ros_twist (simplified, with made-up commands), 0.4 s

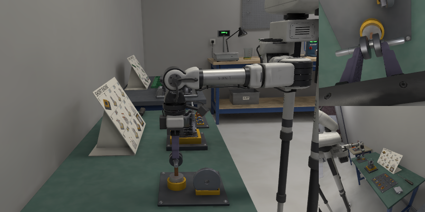R 665 409 943, 1 0 -100, 1 100 0, 32. Base. Camera 666 1247 1290, 5 -97 -23, -100 -4 -4

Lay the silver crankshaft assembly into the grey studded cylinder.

twist: {linear: {x: -0.006, y: -0.036, z: 0.127}, angular: {x: 0.00, y: 0.00, z: 0.00}}
gripper: {position: 0.000}
cmd_vel: {linear: {x: 0.000, y: 0.000}, angular: {z: 0.000}}
